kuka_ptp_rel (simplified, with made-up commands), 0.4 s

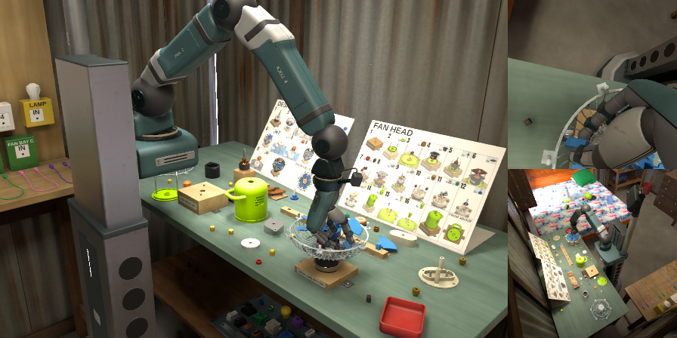R joints 71 44 100 35 139, 249 -508 113, 53 -31 -79, -69 39 -61, 3, tips 18 29 126, 21 52 124, 5 40 64. Torso joints 713. Base. Camera -470 -1103 615, 58 74 -33, 79 -62 0

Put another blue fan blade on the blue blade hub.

PTP_REL {A1 0.05, A2 -2.80, A3 3.87, A4 -5.11, A5 -0.31}
GRIP(0.5)
SET_thumb({thumb_x 0.6, thumb_y 1.7, thumb_z -0.4})
